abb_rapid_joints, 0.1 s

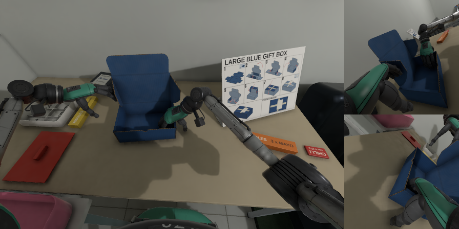R joints 42 14 -45 82 62 -79 -55, 462 19 819, 3 -5 -100, -9 99 -6, 82, tips 15 -2 124, 21 95 125, 4 95 125, -12 96 122, -28 97 106. L joints 8 42 12 102 92 -73 -46, 471 291 948, 16 -38 -91, -62 68 -39, 82, tips 15 2 124, 20 -94 126, 4 -96 125, -12 -96 122, -27 -97 106. Torso joints 282. Base. Head 3 45. Camera 115 5 1333, 65 4 -76, 6 -100 -1
T_ROB_R: MoveAbsJ [42.0,14.4,-45.0,82.2,61.9,-79.4,-55.0], vmax, fine, tool0;
T_ROB_R: g_MoveTo 82.1;
T_ROB_R: Set_thumb [14.9,-2.2,124.5];
T_ROB_R: Set_index [21.2,94.5,125.3];
T_ROB_R: Set_middle [4.0,95.4,124.6];
T_ROB_R: Set_ring [-12.4,96.4,121.9];
T_ROB_R: Set_little [-27.6,97.0,106.1];
T_ROB_L: MoveAbsJ [7.6,42.3,12.1,102.2,92.0,-72.9,-45.7], vmax, fine, tool0;
T_ROB_L: g_MoveTo 82.4;
T_ROB_L: Set_thumb [15.1,2.4,124.3];
T_ROB_L: Set_index [19.6,-93.8,125.7];
T_ROB_L: Set_middle [3.8,-96.2,124.9];
T_ROB_L: Set_ring [-12.3,-96.0,121.8];
T_ROB_L: Set_little [-27.4,-96.9,106.0];
Set_torso [281.7];
Set_base [0.0,0.0,0.0];
Set_head [3.5,44.6];

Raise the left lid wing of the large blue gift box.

T_ROB_R: MoveAbsJ [42.3,14.0,-46.1,81.1,60.2,-79.4,-54.3], vmax, fine, tool0;
T_ROB_R: g_MoveTo 84.8;
T_ROB_R: Set_thumb [15.0,-1.7,124.4];
T_ROB_R: Set_index [19.5,97.6,125.1];
T_ROB_R: Set_middle [3.2,97.2,126.6];
T_ROB_R: Set_ring [-12.4,96.5,121.9];
T_ROB_R: Set_little [-27.5,97.1,106.3];
T_ROB_L: MoveAbsJ [12.5,40.3,7.9,98.6,94.1,-74.3,-49.9], vmax, fine, tool0;
T_ROB_L: g_MoveTo 83.4;
T_ROB_L: Set_thumb [15.1,2.3,124.3];
T_ROB_L: Set_index [21.2,-95.6,125.4];
T_ROB_L: Set_middle [3.9,-96.4,124.9];
T_ROB_L: Set_ring [-12.3,-96.2,121.8];
T_ROB_L: Set_little [-27.8,-96.6,106.6];
Set_base [0.0,-0.1,0.0];
